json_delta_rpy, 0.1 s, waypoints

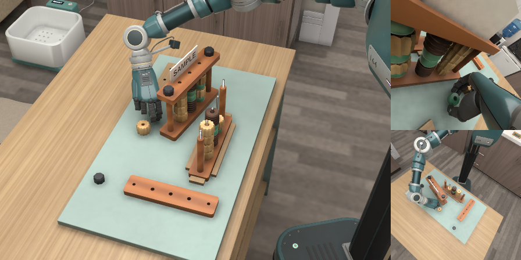R 585 -295 35, 0 0 -100, -4 100 0, 29, tips 15 23 125, 24 67 126, 6 67 125, -10 40 66, -21 39 59. Base. Camera 671 771 1064, -13 -68 -72, -98 20 0

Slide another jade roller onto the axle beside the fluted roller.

{"arm": {"position": {"x": -0.1, "y": 0.1, "z": 0.4}, "rotation": {"roll": 0.4, "pitch": -0.1, "yaw": 0.0}, "grip": 0.14, "thumb": {"thumb_x": 1.0, "thumb_y": 10.8, "thumb_z": -2.0}, "index": {"index_x": -0.9, "index_y": -4.1, "index_z": -1.0}, "middle": {"middle_x": -0.1, "middle_y": -2.3, "middle_z": -1.0}, "ring": {"ring_x": 0.0, "ring_y": 0.0, "ring_z": -2.5}, "little": {"little_x": 0.5, "little_y": 0.5, "little_z": -2.5}}, "base": {"forward": -0.2, "left": -0.4, "turn_left": 0.0}}
